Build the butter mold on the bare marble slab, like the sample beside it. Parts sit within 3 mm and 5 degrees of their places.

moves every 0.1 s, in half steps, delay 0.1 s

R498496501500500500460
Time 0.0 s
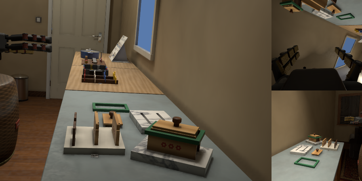C512 R427524505579507560440526576132e358428513

R499498504499500502460
R501502504496498505460
R506506508493494510500
R514510510487492515460
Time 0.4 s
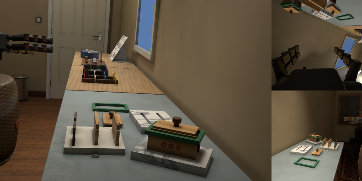C512 R428525505577513562437525573117e359427514

R519516512481490521460
R523520515477488527460
R525522516475486528460
R525522516472486529460
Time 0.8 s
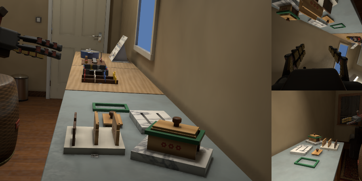C512 R434530508568535565427523564080e362423521

R525522514471486529460
R525522514471486527460
R525524514472486525500
R525524514470486524500
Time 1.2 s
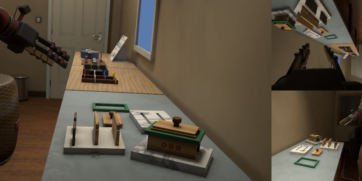C512 R439535510552559561417520552044e365419530

R525524514468486524500
R525522516468486522500
R525522514466486521500
R525522514467486519500
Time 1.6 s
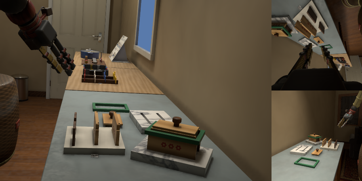C512 R444540513538577552410516541035e369417537

R526522512465486519500
R525524514466486517500
R525524514466486517500
R523524513464486516500
